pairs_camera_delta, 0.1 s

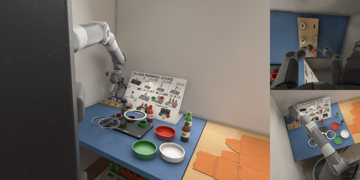R -156 29 1313, -14 91 39, 52 -26 81, 12, tips 0 -19 176, 30 125 157, 0 17 178, -30 124 157. Base. Camera 499, 5 -96 -29

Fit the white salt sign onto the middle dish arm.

position x=+0 y=+4 z=+2 thumb thumb_x=+0 thumb_y=+1 thumb_z=+0 index index_x=+0 index_y=+0 index_z=+0 middle middle_x=+0 middle_y=-1 middle_z=+0 ring ring_x=+0 ring_y=+0 ring_z=+0 | base forward=+0 left=+0 turn_left=+0.0
